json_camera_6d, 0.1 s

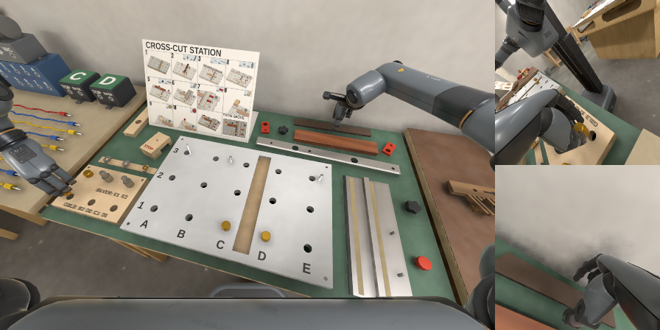R 345 -171 741, 1 61 79, 39 -73 56, 34, tips 17 12 124, 27 81 125, 6 44 75, -13 40 67. L -525 62 531, 0 61 79, -82 -45 35, 14, tips 15 -32 124, 25 -63 125, 6 -62 125, -13 -55 121. Base. Head 0 53. Camera 535, 0 -60 -80
{"right": {"position": [0.345, -0.171, 0.741], "rotation": [-0.923, -0.302, 0.239, 0.385, -0.735, 0.558], "gripper": 0.034, "thumb": [0.017, 0.012, 0.124], "index": [0.027, 0.081, 0.125], "middle": [0.006, 0.044, 0.075], "ring": [-0.013, 0.040, 0.067]}, "left": {"position": [-0.525, 0.062, 0.531], "rotation": [-0.570, 0.650, -0.503, -0.822, -0.452, 0.348], "gripper": 0.014, "thumb": [0.015, -0.032, 0.124], "index": [0.025, -0.063, 0.125], "middle": [0.006, -0.062, 0.125], "ring": [-0.013, -0.055, 0.121]}, "base": [0.000, 0.000, 0.000], "head": [0.001, 0.925]}

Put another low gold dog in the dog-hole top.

{"right": {"position": [0.346, -0.171, 0.741], "rotation": [-0.923, -0.302, 0.239, 0.385, -0.735, 0.558], "gripper": 0.034, "thumb": [0.017, 0.012, 0.124], "index": [0.027, 0.081, 0.125], "middle": [0.006, 0.044, 0.076], "ring": [-0.013, 0.040, 0.068]}, "left": {"position": [-0.490, 0.036, 0.503], "rotation": [-0.556, 0.657, -0.509, -0.831, -0.440, 0.339], "gripper": 0.001, "thumb": [0.019, -0.053, 0.117], "index": [0.024, -0.050, 0.121], "middle": [0.006, -0.056, 0.122], "ring": [-0.014, -0.055, 0.120]}, "base": [0.000, 0.000, 0.000], "head": [0.004, 0.925]}
